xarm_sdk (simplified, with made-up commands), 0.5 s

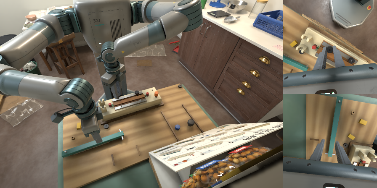R 656 -199 132, 0 0 -100, -100 0 0, 40. L 445 -60 115, 0 0 -100, -64 77 0, 23. Base. Camera 982 -131 688, -63 25 -73, 36 93 0
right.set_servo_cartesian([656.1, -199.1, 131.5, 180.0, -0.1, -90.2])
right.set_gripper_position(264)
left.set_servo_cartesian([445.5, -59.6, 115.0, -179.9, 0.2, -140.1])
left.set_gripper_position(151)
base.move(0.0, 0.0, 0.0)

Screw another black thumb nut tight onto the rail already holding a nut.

right.set_servo_cartesian([656.1, -199.0, 131.5, 180.0, -0.2, -90.3])
left.set_servo_cartesian([445.8, -58.7, 101.7, -180.0, 0.1, -141.5])
left.set_gripper_position(0)
